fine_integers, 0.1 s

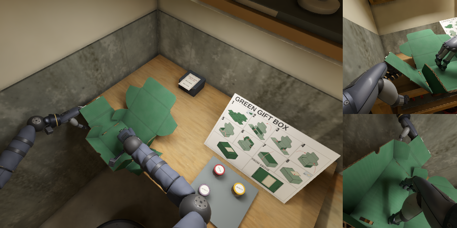R 533 112 866, 20 -7 -98, 39 92 2, 89, tips 15 -6 124, 21 99 125, 3 98 125, -13 99 122, -27 98 106. L 553 351 887, 30 -55 -78, -88 16 -45, 57, tips 15 -11 125, 21 -83 125, 4 -83 125, -12 -84 122, -28 -86 109. Base. Camera 242 -206 1714, 53 20 -83, 40 -92 3
53260,11203,86643,5896,28654,-406,8909,1496,-562,12417,2126,9894,12494,350,9800,12522,-1290,9892,12172,-2727,9804,10561,55263,35128,88679,17110,-23185,10082,5743,1483,-1053,12488,2113,-8312,12549,411,-8280,12531,-1221,-8352,12164,-2759,-8580,10917,0,0,0

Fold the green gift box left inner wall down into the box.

53278,10894,87268,5978,28869,-257,7360,1697,438,12467,2125,8846,12546,450,9000,12522,-1290,9092,12172,-2727,9054,10861,55221,35112,88646,17137,-23063,10130,6162,1483,-853,12488,2111,-8516,12549,411,-8580,12531,-1221,-8652,12164,-2759,-8780,10917,7,0,-2
